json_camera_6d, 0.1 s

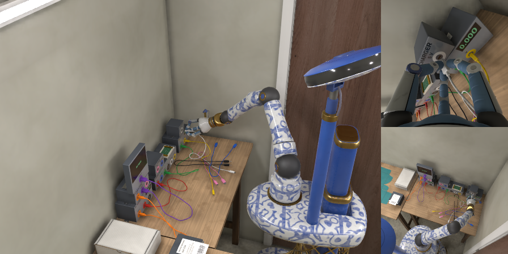R -14 19 2251, -84 28 46, 46 82 34, 10, tips 0 -10 144, 12 6 145, -14 6 145. Base. Camera 2189, -4 -84 -54
{"arm": {"position": [-0.014, 0.019, 2.251], "rotation": [0.277, -0.497, 0.823, 0.459, 0.820, 0.341], "gripper": 0.010, "thumb": [0.000, -0.010, 0.144], "index": [0.012, 0.006, 0.145], "middle": [-0.014, 0.006, 0.145]}, "base": [0.000, 0.000, 0.000]}

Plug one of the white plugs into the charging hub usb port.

{"arm": {"position": [-0.020, 0.020, 2.252], "rotation": [0.287, -0.500, 0.817, 0.450, 0.823, 0.346], "gripper": 0.000, "thumb": [0.000, -0.006, 0.141], "index": [-0.007, 0.002, 0.134], "middle": [0.006, 0.001, 0.135]}, "base": [0.000, 0.000, 0.000]}
